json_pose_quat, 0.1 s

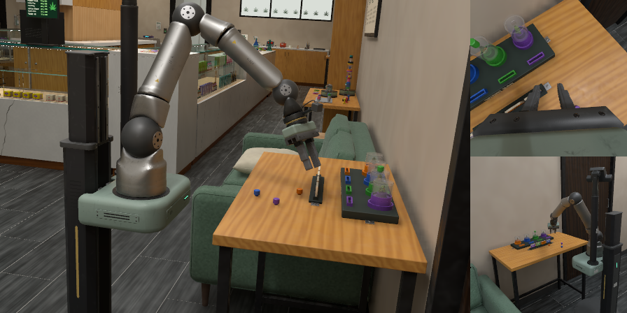R 521 99 121, 45 -23 -87, -46 -89 0, 35. Base. Camera 588 -1315 488, -20 95 -25, 97 22 6
{"arm": {"position": [0.521, 0.099, 0.121], "rotation": [0.060, 0.938, -0.230, 0.253], "gripper": 0.035}, "base": [0.000, 0.000, 0.000]}

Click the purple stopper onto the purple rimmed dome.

{"arm": {"position": [0.476, 0.077, 0.116], "rotation": [0.071, 0.931, -0.257, 0.249]}}
